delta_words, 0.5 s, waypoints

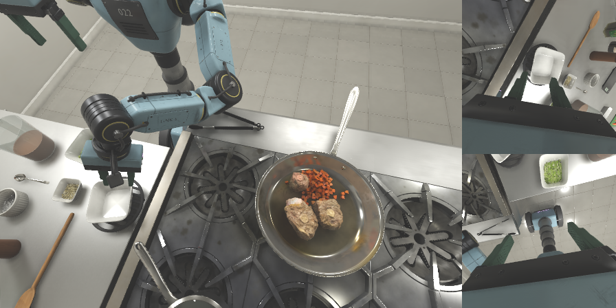R -430 297 451, 0 100 0, -96 0 27, 110. L -325 486 170, -37 90 -25, -92 -39 -6, 45. Camera 666, -7 90 43, 100 8 0

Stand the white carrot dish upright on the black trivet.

done
